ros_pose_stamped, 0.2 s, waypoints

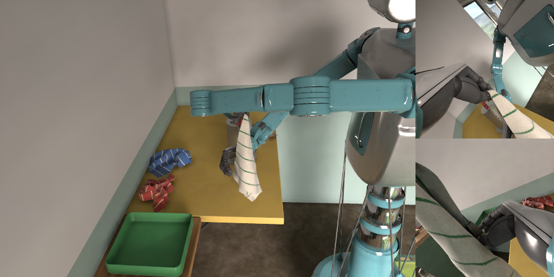R 544 106 193, -5 96 -28, 100 5 0, 14, tips 15 30 125, 21 57 126, 4 60 126. L 502 76 392, -25 -47 -85, 39 75 -53, 0, tips 13 -40 125, 24 -47 125, 4 -48 126. Base. Camera 447 1077 865, 15 -86 -48, -99 -13 -8
right_pose: {position: {x: 0.5436, y: 0.1056, z: 0.1927}, orientation: {x: -0.550, y: -0.580, z: -0.413, w: 0.437}}
right_gripper: {position: 0.0139}
right_thumb: {thumb_x: 0.0153, thumb_y: 0.0295, thumb_z: 0.1246}
right_index: {index_x: 0.0212, index_y: 0.0572, index_z: 0.1258}
right_middle: {middle_x: 0.0039, middle_y: 0.0596, middle_z: 0.1257}
left_pose: {position: {x: 0.5017, y: 0.0763, z: 0.3917}, orientation: {x: -0.228, y: -0.934, z: 0.266, w: 0.067}}
left_gripper: {position: 0.0000}
left_thumb: {thumb_x: 0.0133, thumb_y: -0.0397, thumb_z: 0.1251}
left_index: {index_x: 0.0240, index_y: -0.0468, index_z: 0.1246}
left_middle: {middle_x: 0.0038, middle_y: -0.0478, middle_z: 0.1260}
base: {forward: 0.0000, left: 0.0000, turn_left: 0.000}

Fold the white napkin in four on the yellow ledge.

right_pose: {position: {x: 0.5437, y: 0.1054, z: 0.1927}, orientation: {x: -0.550, y: -0.580, z: -0.413, w: 0.437}}
right_gripper: {position: 0.0041}
right_thumb: {thumb_x: 0.0153, thumb_y: 0.0355, thumb_z: 0.1247}
right_index: {index_x: 0.0212, index_y: 0.0512, index_z: 0.1258}
right_middle: {middle_x: 0.0039, middle_y: 0.0536, middle_z: 0.1257}
left_pose: {position: {x: 0.5016, y: 0.0762, z: 0.3918}, orientation: {x: -0.228, y: -0.934, z: 0.266, w: 0.067}}
left_thumb: {thumb_x: 0.0168, thumb_y: -0.0589, thumb_z: 0.1179}
left_index: {index_x: 0.0199, index_y: -0.0367, index_z: 0.1201}
left_middle: {middle_x: 0.0046, middle_y: -0.0411, middle_z: 0.1224}
base: {forward: 0.0000, left: -0.0001, turn_left: 0.000}
